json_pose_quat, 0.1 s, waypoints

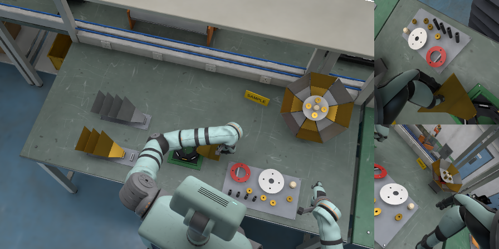R 393 -295 202, 0 0 -100, 97 25 0, 81, tips 13 -10 103, 17 85 106, 3 88 105. L 423 121 121, -10 61 -78, -25 75 62, 0, tips 12 -33 104, 20 -44 105, 5 -45 105. Base. Camera -157 -80 1718, 35 22 -91, 50 -87 -1
{"right": {"position": [0.393, -0.295, 0.202], "rotation": [0.000, 0.611, 0.791, 0.001], "gripper": 0.081, "thumb": [0.013, -0.010, 0.103], "index": [0.017, 0.085, 0.106], "middle": [0.003, 0.088, 0.105]}, "left": {"position": [0.423, 0.121, 0.121], "rotation": [0.003, 0.136, -0.934, -0.329], "gripper": 0.000, "thumb": [0.012, -0.033, 0.104], "index": [0.020, -0.044, 0.105], "middle": [0.005, -0.045, 0.105]}, "base": [0.000, 0.000, 0.000]}

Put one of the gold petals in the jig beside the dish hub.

{"right": {"position": [0.393, -0.294, 0.202], "rotation": [0.001, 0.611, 0.791, 0.000], "thumb": [0.013, -0.009, 0.104], "index": [0.017, 0.087, 0.105], "middle": [0.003, 0.088, 0.106]}, "left": {"position": [0.422, 0.124, 0.121], "thumb": [0.014, -0.040, 0.101], "index": [0.019, -0.041, 0.104], "middle": [0.005, -0.041, 0.103]}}
